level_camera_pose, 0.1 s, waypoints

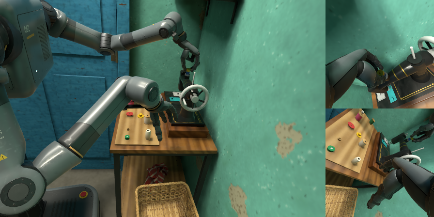R 45 413 567, 34 94 -8, 26 -1 97, 96, tips 17 -13 122, 29 106 123, 6 107 125, -18 107 121. L 152 276 878, -1 100 0, -99 -1 -14, 17, tips 18 -29 123, 25 -63 123, 6 -63 123, -13 -40 60. Base. Camera 548, 5 50 86, 100 -10 0
R511603392534594492526499597096t500500500i500500500m500500500r500500500 L538569470499600500401499486017t500500500i500500500m500500500r500500500 B500500500

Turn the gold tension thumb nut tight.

R511603392533594491527499596096 L538569470499600500406499535003t500488497i500503499m500504498r500500498
